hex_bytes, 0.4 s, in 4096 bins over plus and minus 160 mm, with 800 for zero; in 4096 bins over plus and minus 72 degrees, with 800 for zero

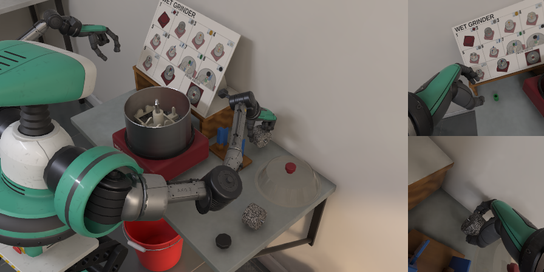R 190 981 1112, 4 100 -5, 72 0 69, 60, tips 15 11 125, 23 88 125, 6 85 125, -10 41 57, -21 40 52. L -332 796 1336, 40 91 -12, -66 20 -72, 40, tips 15 -19 124, 24 -74 125, 7 -74 125, -10 -40 66, -22 -39 59. Base. Camera 1050, 0 67 75, 100 0 0

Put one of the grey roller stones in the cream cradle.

8C96204168017FB7D885A7F48008018008008008008008007FC80D7F57FB80C7F680080080080080080095D800800800800800800800800800800800800800800800800800800
